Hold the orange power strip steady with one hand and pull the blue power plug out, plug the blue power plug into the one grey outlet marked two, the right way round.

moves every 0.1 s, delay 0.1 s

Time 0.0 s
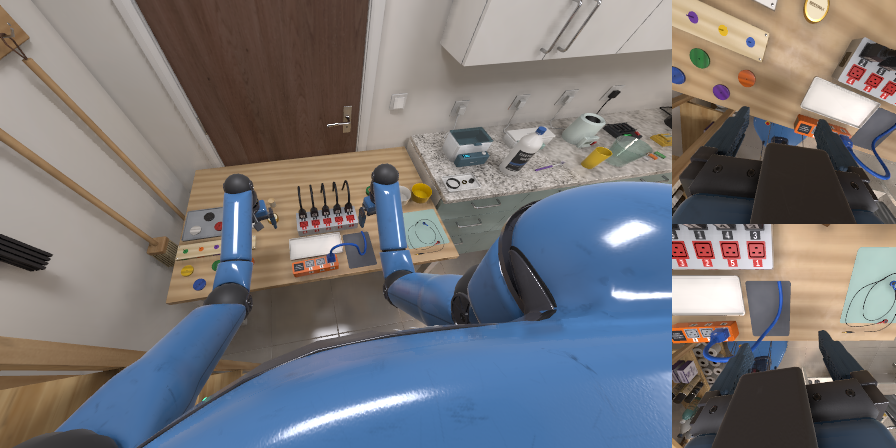C558 R537684369500600500594500533094e544650294 L432684361500600500594500533094e439637282

hold
R500500496503500501500 L503501499501503500500
R501500491507501502500 L506502497502507499500
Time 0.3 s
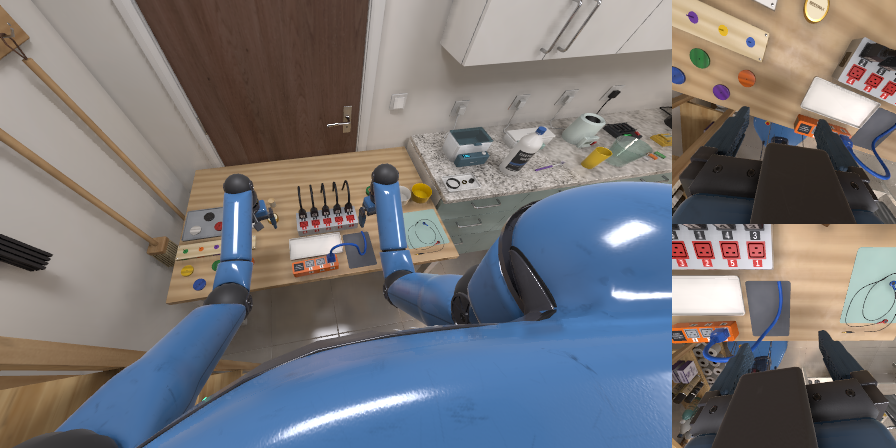C558 R537684368499600503594500533094e544651292 L433685360500600501595500530094e440637281

R501500485510501503500 L510503495503512498500
R501501481513501504500 L513503494505515497500
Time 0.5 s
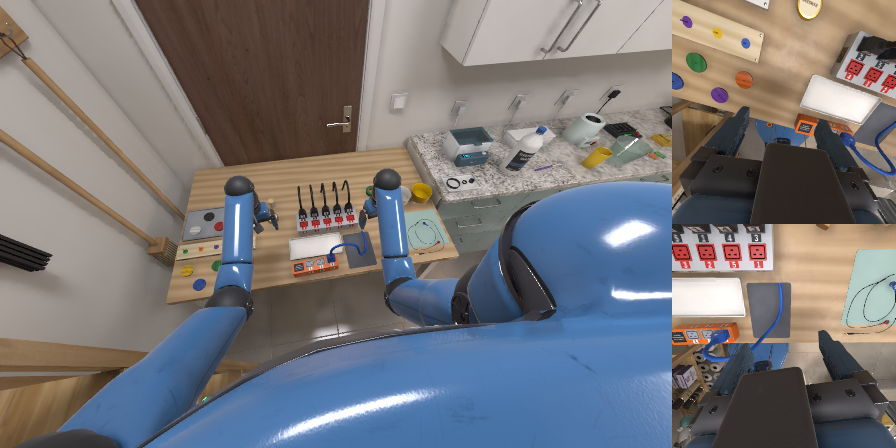C558 R537684365497599512595499532094e545653285 L436686359502600503598497520094e440639279

R499502479515501504500 L514504494505516497500
R496502479515501504500 L514505494505517497500
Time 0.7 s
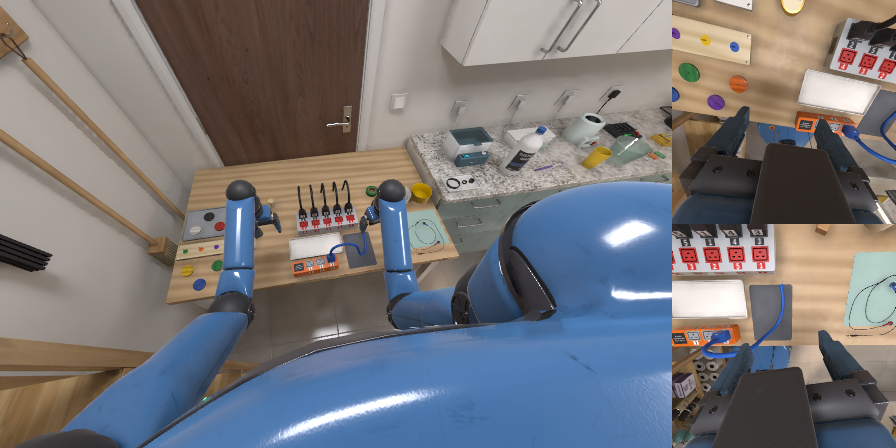C558 R537685360494597523595498531094e545655275 L439687358505600507600494507094e441641276

R493503480515501504500 L514505495505517498500
R492505482515501505500 L515505495505516498500
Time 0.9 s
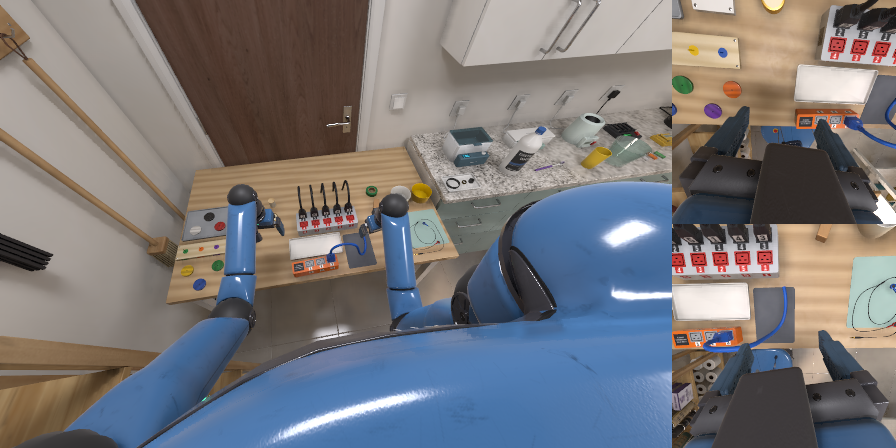C558 R535686356491593535595498530094e546656263 L442688357508599510600493494094e442643273

R490506483515501505500 L515505495505516497500
R488505483515501504500 L514505494505517497500
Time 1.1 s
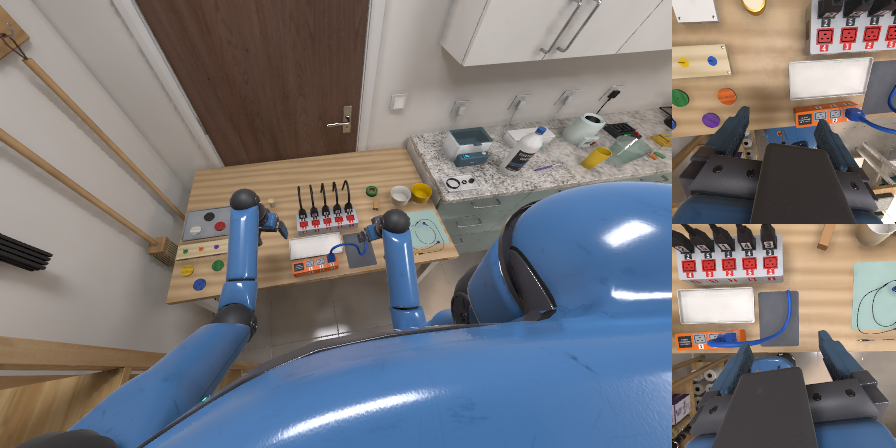C558 R533687352489589545596497529094e547656251 L445689356512599512598491481094e442645270

R486505484516501504500 L514505493504517497500
R485506485516501505500 L515505494504516497500
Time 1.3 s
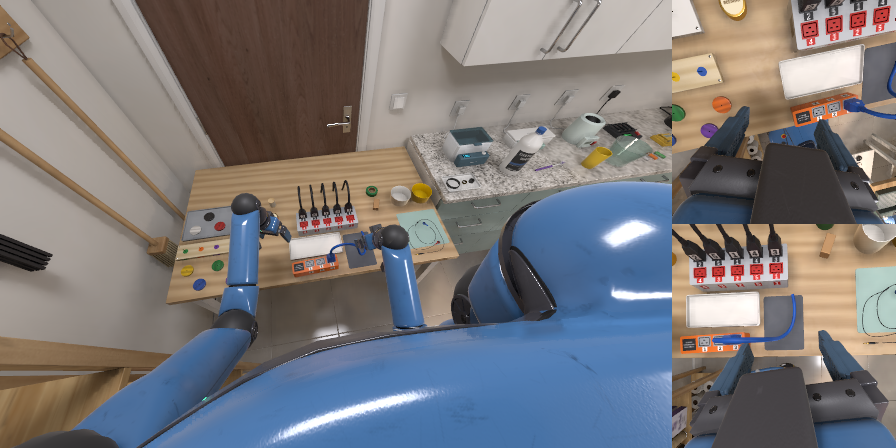C558 R530688350487584553596497528094e549654241 L448690355515598513595490471094e443646268

R485507486515501505500 L515504494505516497500
R484507487515501504500 L514504494505517497500
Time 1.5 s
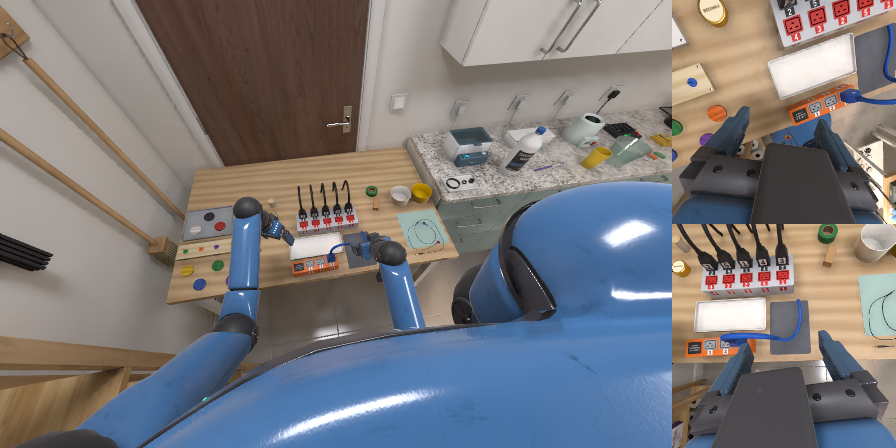C558 R527689347485577562596497527094e553651232 L451691353519597515591489459094e443647266

R483507488515501504500 L514505494505517497500
R483507489515501505500 L515505494505516497500
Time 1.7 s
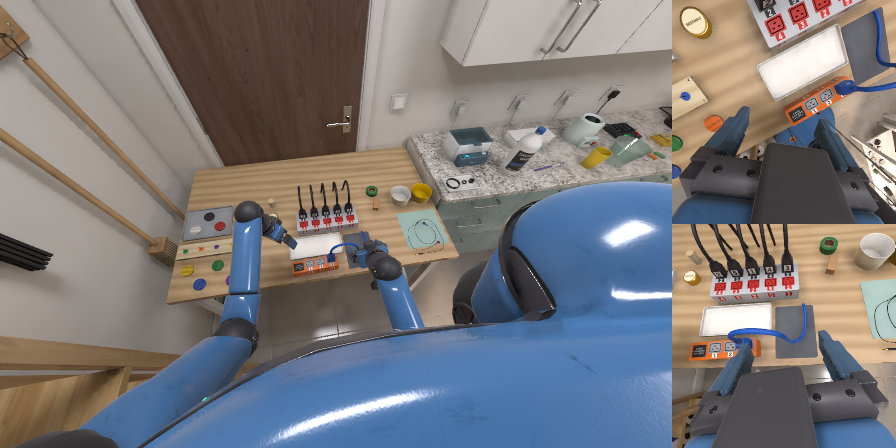C558 R523691344484569571597496526094e558648226 L454692352523596516584489447094e443648264

R483508491515501505500 L515504494505516498500
R484507492514501504500 L514504494504515498500
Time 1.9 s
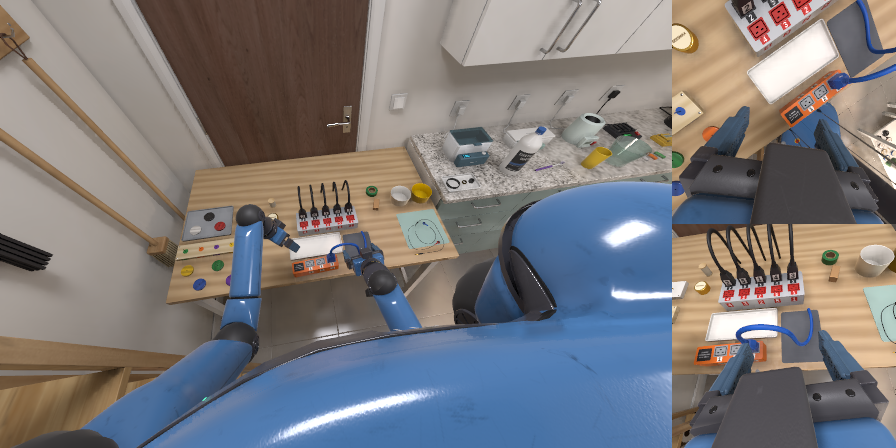C558 R520693342482559578597497524094e564646225 L457693350526595516577490437094e444649262

R484507492513501504472 L512504495504514497482
R484507492512501504500 L511504495504513497500
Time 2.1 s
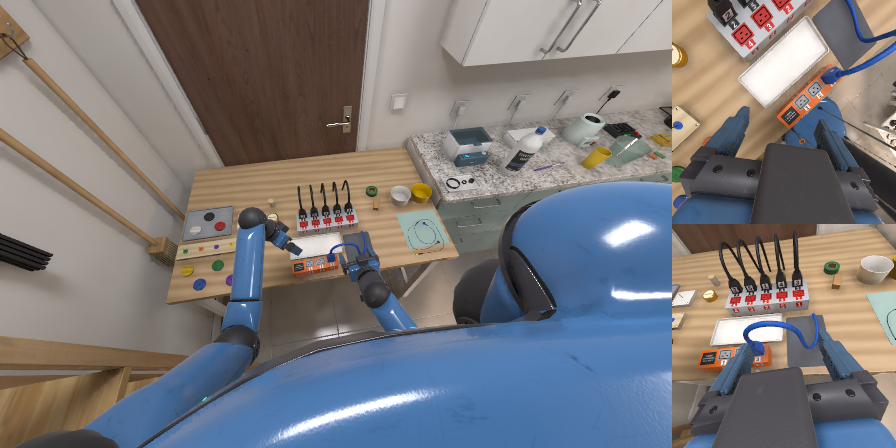C558 R516694340481551584597497523094e570645226 L460694349530594516569490428094e444649261

R484507493512501504500 L511504495504513498500
R484507494513501504500 L512504494504514498500
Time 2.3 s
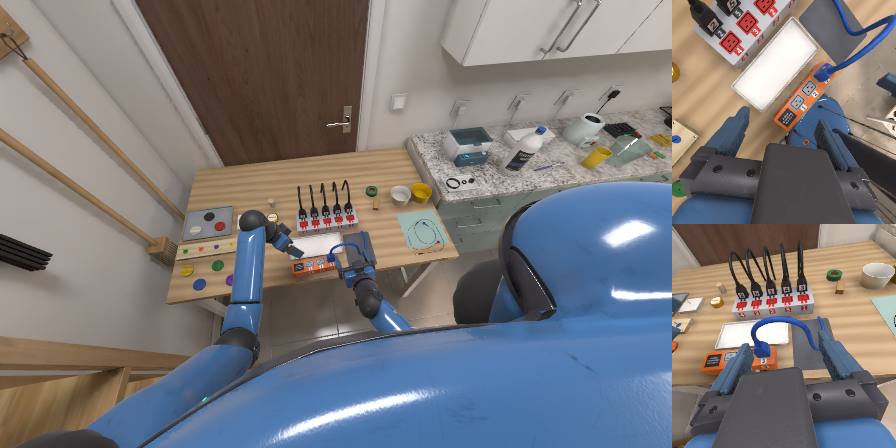C558 R512697338480540589597497522083e575646230 L463695348534593516559492420084e444650259

R483507494514501504500 L513504493504515497500
R481508494515501504500 L514505493504516497500
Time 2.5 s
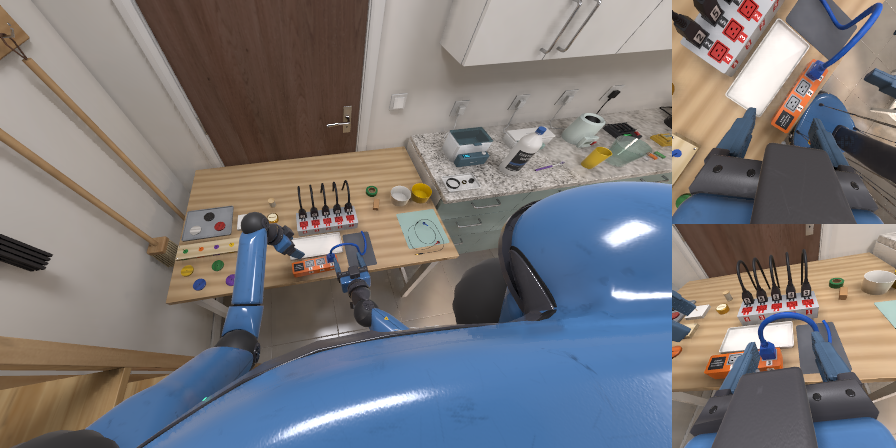C558 R509698337480533592598497522066e577647237 L465696347537592515551493415076e444650258

R481509494516501505500 L515505493505517497500
R482509495515501505500 L514504494505516498500
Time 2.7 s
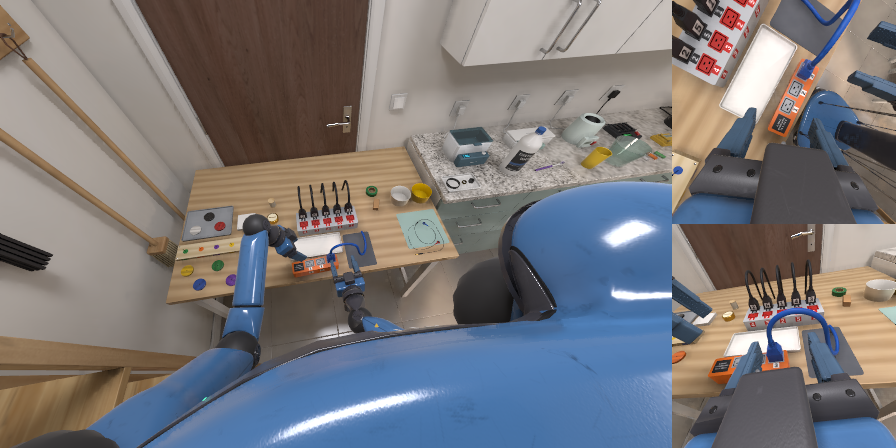C558 R504700336480520596598498521066e576649244 L469697345541590513540495408076e444651258

R484509496513501504500 L513504494504514498500
R489509497511501504500 L511503494503512498500
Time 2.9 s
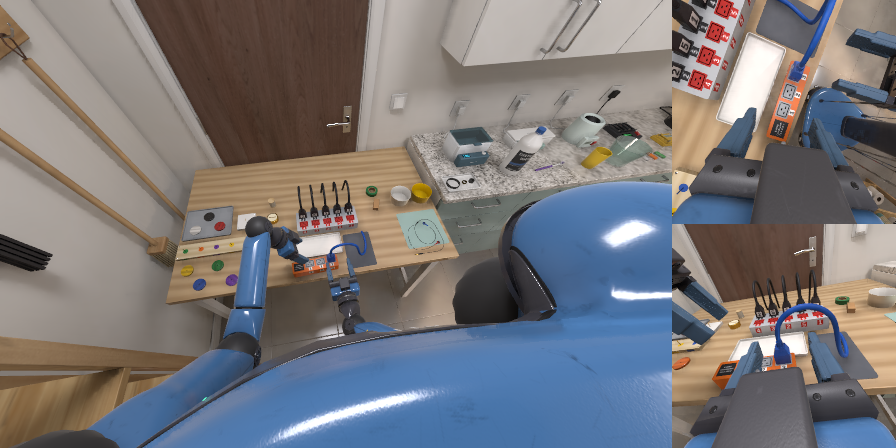C558 R500703334480507598598499520066e572651250 L472698343544589511527498404076e445651257

R493508498509501503500 L508502495503510498500
R496505499506500501500 L505501497502506499500
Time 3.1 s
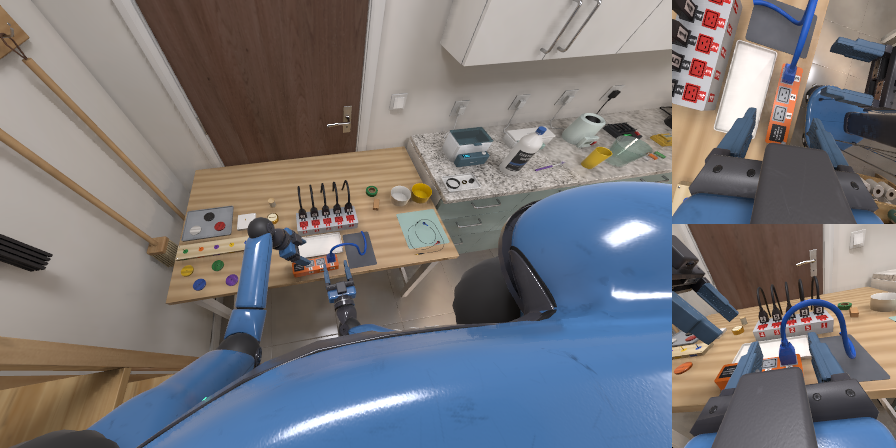C558 R499704334481502598598500519066e568653253 L474698343545589510521500402076e445651257

R499502499
hold
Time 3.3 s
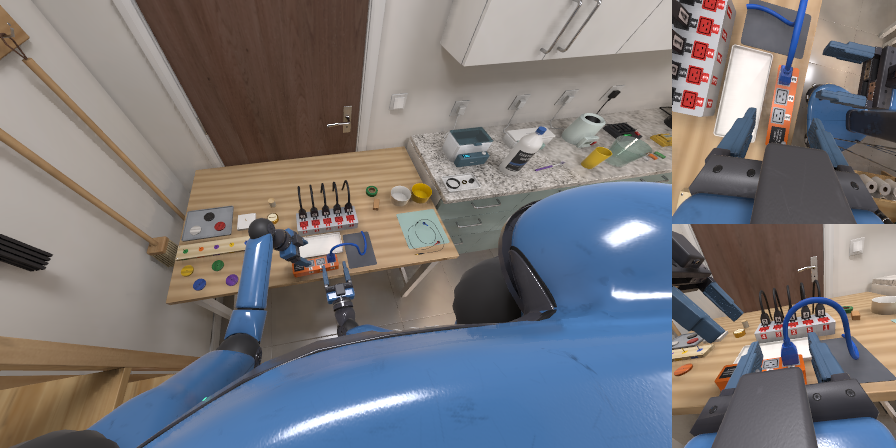C558 R499705334480499598598500520066e567653254 L474698342546588509519500402076e445651257

L500500500
hold
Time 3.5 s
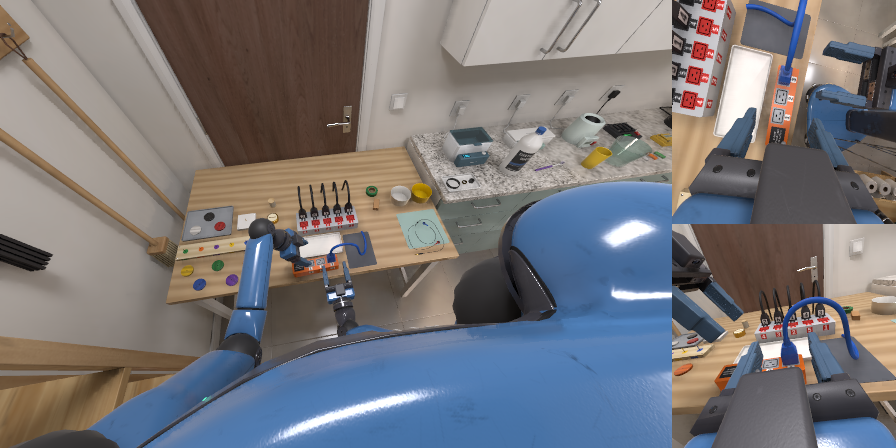C558 R499705334480500598598500520066e567653254 L474699342546588509520500402076e445651257

R500504500e500503500 L500503500e500503500
R500511500e499511500 L500510500e500510500
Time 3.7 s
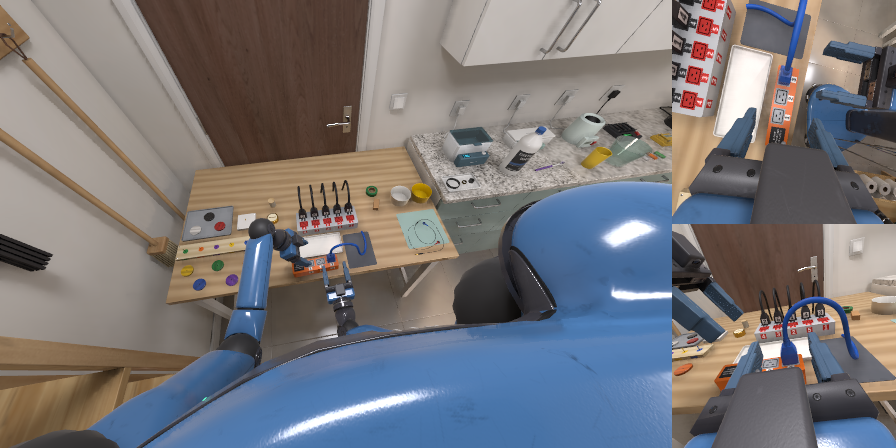C558 R499705334480500598598499520066e567653254 L474699342546588509520500402076e445651257

R500518500e499518500 L500518500e500517500
R500523500e498521501 L500523500e500520500
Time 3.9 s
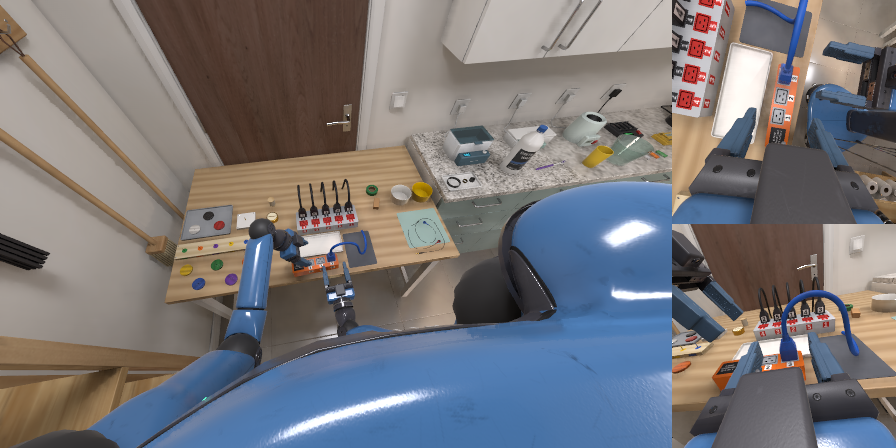C558 R499706334480500598598499520066e567652254 L474699342546588509520500402076e445650257

R500524500e497521501 L500524500e500520500
R500521500e498520501 L500521500e500520500
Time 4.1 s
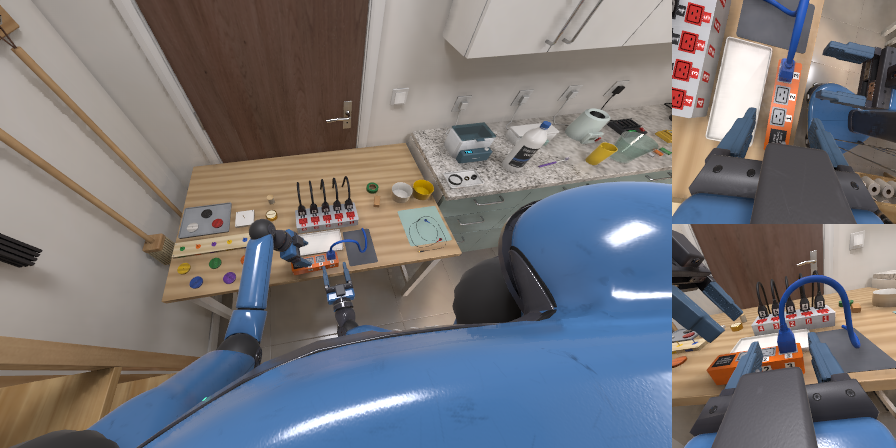C558 R499707334480500598598499520066e566653254 L474700342546588509520500402076e445650257

R500516500e502519499 L500517500e500520500
R500509500e504516498 L500509500e500517501
